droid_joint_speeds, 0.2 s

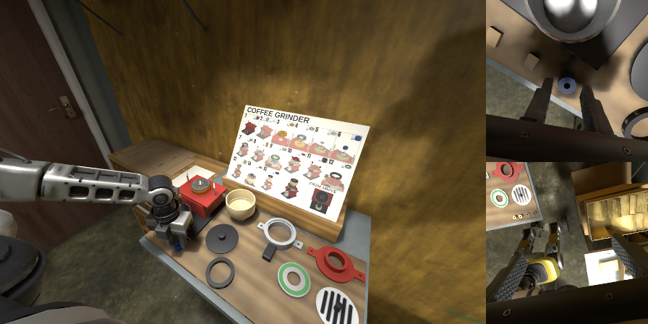R joints 169 49 -126 95 -40 115 -139, 301 -278 542, 0 0 -100, 0 -100 0, 110. L joints 56 87 -88 117 72 -63 56, 300 388 44, 0 0 -100, 35 -94 0, 36. Torso joints 476. Base. Camera 117 45 550, 72 43 -54, 51 -86 0

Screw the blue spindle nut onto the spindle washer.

[0.00, 0.00, 0.00, 0.00, 0.00, 0.00, 0.00, 0.00, -0.08, -0.08, -0.05, -0.10, -0.08, 0.12, 0.02, 0.67, 0.000, 0.000, 0.000, 0.00]
